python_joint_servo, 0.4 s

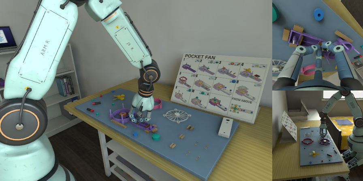R joints 19 15 122 31 40 -134, 362 -57 40, 3 28 -96, 0 96 28, 6, tips 0 1 142, 11 12 147, -12 12 147. Torso joints 147. Base. Camera -111 -498 441, 67 64 -37, 67 -74 -6
arm.servo_j([0.330, 0.261, 2.133, 0.549, 0.703, -2.337])
arm.gripper.move(0.006)
arm.move_thumb(0.000, 0.001, 0.142)
arm.move_index(0.011, 0.012, 0.147)
arm.move_middle(-0.012, 0.012, 0.147)
torso.move(0.147)
base.move(0.000, 0.000, 0.000)

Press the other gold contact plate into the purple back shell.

arm.servo_j([0.328, 0.275, 2.135, 0.558, 0.687, -2.347])
arm.move_thumb(0.000, 0.018, 0.129)
arm.move_index(0.007, -0.003, 0.142)
arm.move_middle(-0.007, -0.003, 0.143)
